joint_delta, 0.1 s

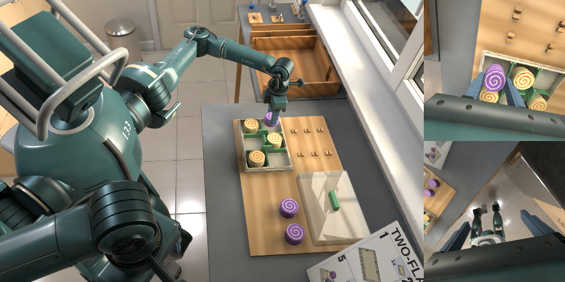R joints 152 35 -119 95 -42 99 -129, 379 -173 422, 0 0 -100, 0 -100 0, 110. L joints 115 104 -118 100 -96 87 -148, 299 565 83, 0 -1 -100, 57 -82 1, 45. Torso joints 427. Base. Camera 541 -261 947, -33 55 -77, 86 52 0

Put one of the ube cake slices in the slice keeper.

L497498497500499493503499 B500500500
